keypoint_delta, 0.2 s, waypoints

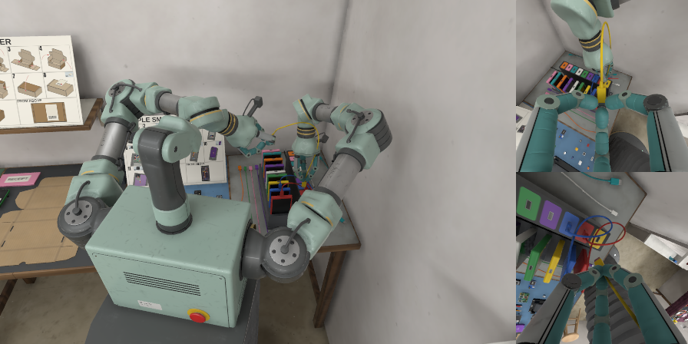R 175 765 860, 6 97 -25, 11 -26 -96, 0, tips 0 -5 149, 6 4 149, -8 5 149. L 34 572 787, 65 65 40, 73 -38 -56, 9, tips 0 14 133, 13 -8 134, -7 -4 130. Base. Camera 1002, 1 66 75, 100 -2 0

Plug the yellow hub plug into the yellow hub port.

R518535495502501508504499499t500514492i483490489m517491490 L501515497498500503512494494t500496497i496506496m499500500 B500500500
